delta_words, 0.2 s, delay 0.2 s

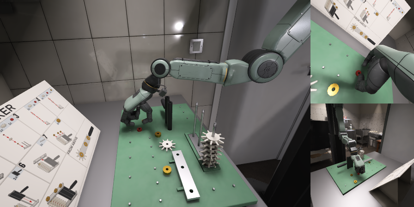R -86 372 523, 8 100 3, -99 8 -10, 17, tips 22 31 129, 23 82 131, 7 52 90, -13 49 79. Base. Camera 422, -2 46 89, 100 4 0

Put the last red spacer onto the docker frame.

R left 1 down 6 tipnear 9 ccw 14 close 1t500499500i500499500m500500500r500500500 B500500500
